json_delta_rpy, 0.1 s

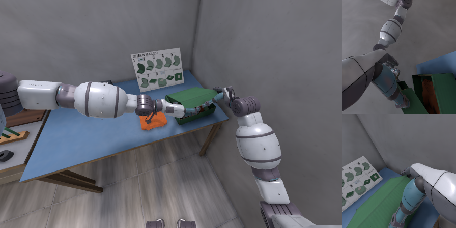R 732 -241 968, 45 65 -62, 80 -60 -4, 119, tips 15 -31 144, 32 150 144, 10 134 154. L 643 -87 966, 68 -59 -44, 56 80 -20, 119, tips 20 12 151, 30 -129 154, 6 -130 154. Base. Head 0 50. Camera 183 0 1456, 64 0 -77, 0 -100 0

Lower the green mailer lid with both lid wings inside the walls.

{"right": {"position": {"x": -0.6, "y": -0.3, "z": -2.5}, "rotation": {"roll": 0.1, "pitch": -0.4, "yaw": 0.0}, "middle": {"middle_x": -3.4, "middle_y": -1.6, "middle_z": 0.2}}, "left": {"position": {"x": -1.0, "y": -0.4, "z": -1.8}, "rotation": {"roll": -0.1, "pitch": -0.1, "yaw": -0.2}, "grip": 0.99}}
